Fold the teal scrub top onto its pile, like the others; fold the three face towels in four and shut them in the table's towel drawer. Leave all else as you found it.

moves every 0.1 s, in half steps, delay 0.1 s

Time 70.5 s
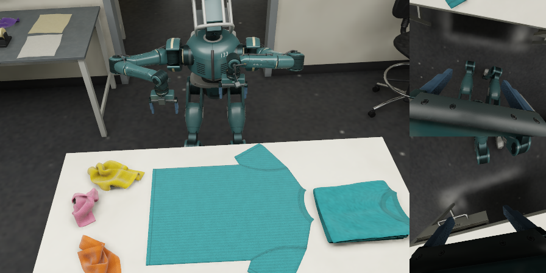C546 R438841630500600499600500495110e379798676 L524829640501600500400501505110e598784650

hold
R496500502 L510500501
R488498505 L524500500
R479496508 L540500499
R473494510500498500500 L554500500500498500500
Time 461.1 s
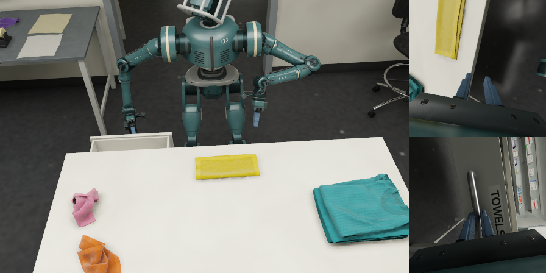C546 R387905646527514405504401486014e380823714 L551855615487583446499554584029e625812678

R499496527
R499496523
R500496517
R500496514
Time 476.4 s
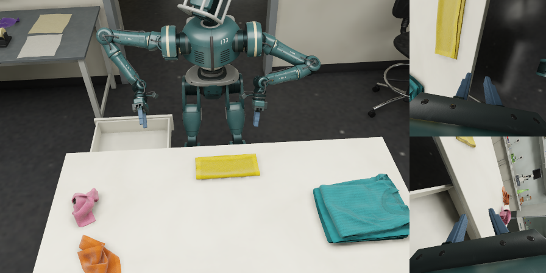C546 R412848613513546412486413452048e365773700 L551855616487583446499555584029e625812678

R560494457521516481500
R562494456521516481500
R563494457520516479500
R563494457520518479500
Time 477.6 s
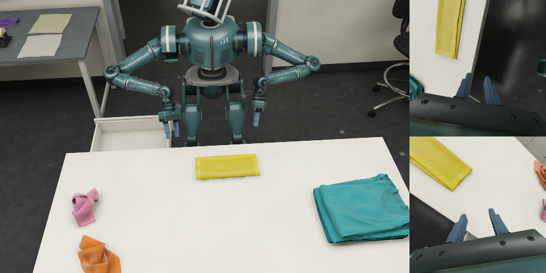C546 R452843586511576436436456437048e377800654 L551855615487583446499554584029e625812678

R570512472514526488500
R572514475512528489500
R572514475512528489500
R572514475512528489500
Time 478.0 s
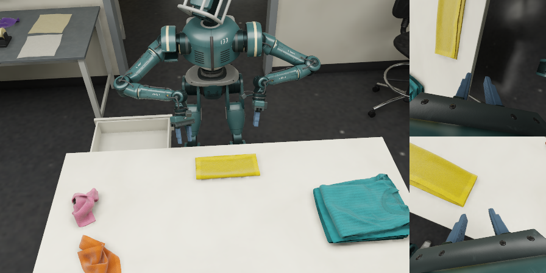C546 R467845580507581442422469446048e392806638 L551855615487583446499554584029e625812678

R571516476512528489500
R571516476512526489500
R572516475512526489500
R572514475512526489500
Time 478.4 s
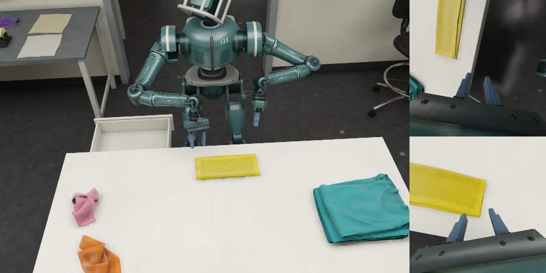C546 R482849575503586450410480460048e410810628 L551855616487583446499554584029e625812678

R569514477510526490500
R565512478510526490500
R559512480510524490500
R554512483509520492500
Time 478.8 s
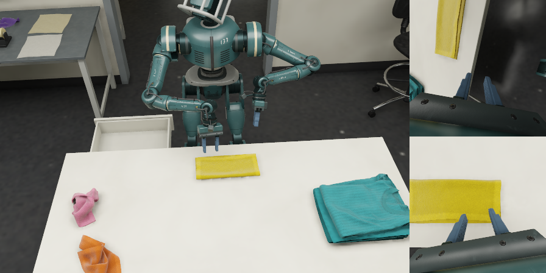C546 R497851570501590457403490477048e427812623 L551855616487583446499554584029e625812678

R549510483507518493500
R546508486507516493500
R540506487505514494500
R531506489504512495500
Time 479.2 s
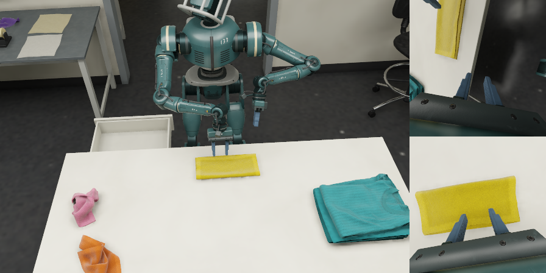C546 R507854566500593463401497490048e441812621 L551855616487583446499554584029e625812678

R527504489504510495500
R519504492502506496500
hold
hold
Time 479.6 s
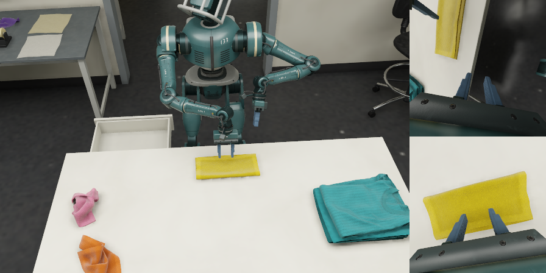C546 R513855564501594466400500498048e448811621 L551855615487583446499554584029e625812678

R498500501500500500500
hold
R502512496
R508530490500498500500
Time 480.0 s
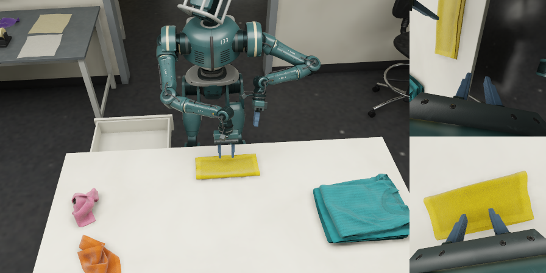C546 R513855564501594466400500498048e448811621 L551855616487583446499554584029e625812678

R510546486500496500500
R510548483500496500500
R508536487
R504516495
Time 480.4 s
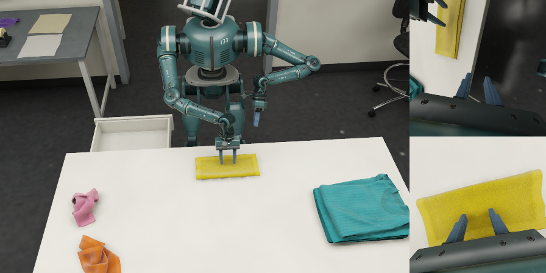C546 R515864561502594467400500496048e452813623 L551855616487583446499554584029e625812678

hold
hold
hold
R500502500
R500506500
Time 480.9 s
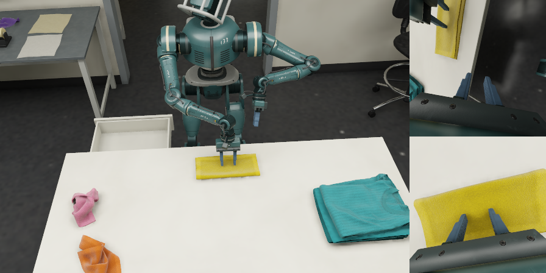C546 R516865561502594466400500496048e453813623 L551855615487583446499554584029e625812678

R500510500
R500512500
R500510500
R500510500
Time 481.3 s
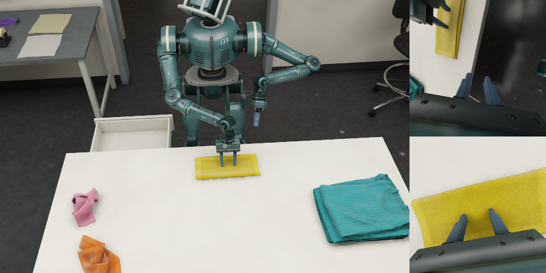C546 R516867561502594466400500496048e453814623 L551855616487583446499554584029e625812678

R500510500
R500510500
hold
R500510500
hold
R500512500500500500497
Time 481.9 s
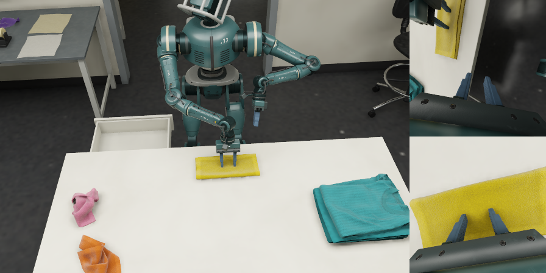C546 R516867561502594466400500496048e453814624 L551855616487583446499555584029e625812678

hold
R498510501501500502497
R498510501501500502490
hold
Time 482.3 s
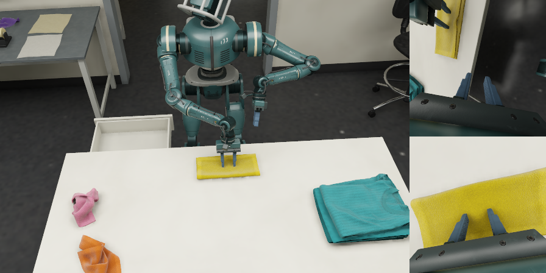C546 R516867561502594465400500495039e453814624 L551855616487583446499555584029e625812678

R496512501503500501505
hold
hold
R498510501500502500495
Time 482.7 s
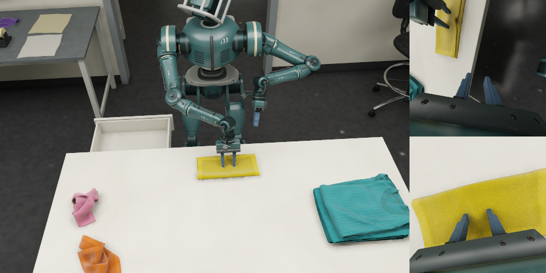C546 R516867561502594466400500495041e454814624 L551855616487583446499555584029e625812678

hold
hold
R497512499
R497512499501500502495
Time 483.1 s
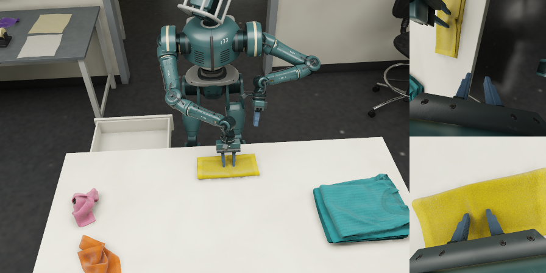C546 R516867561502594465400501496036e453814624 L551855616487583446499555584029e625812678

hold
R497512502503500501493
hold
R497512502501500502497
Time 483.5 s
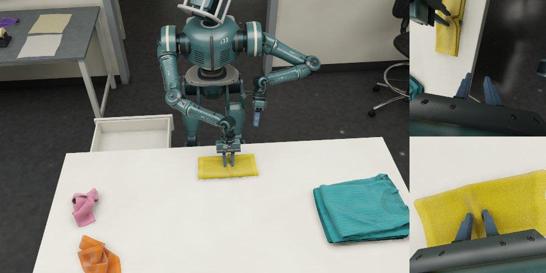C546 R516867561502594466400500495025e453814624 L551855616487583446499555584029e625812678

R497512502501500502500
R498512501503500501493
hold
R496512501501500502483
